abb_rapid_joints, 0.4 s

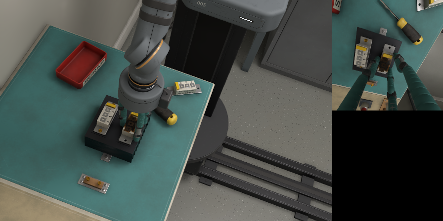R joints 34 -38 36 115 -9 34 -65, 526 -68 918, -1 0 -100, -87 49 0, 47. Torso joints 813. Base. Camera 1113 77 1915, -55 -7 -83, -33 93 14
MoveAbsJ [34.5,-38.3,36.0,115.5,-9.1,33.6,-64.7], vmax, fine, tool0;
g_MoveTo 47.4;
Set_torso [812.7];
Set_base [0.0,0.0,0.0];

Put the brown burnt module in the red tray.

MoveAbsJ [34.4,-38.3,35.6,115.4,-9.2,34.1,-64.9], vmax, fine, tool0;
g_MoveTo 38.3;
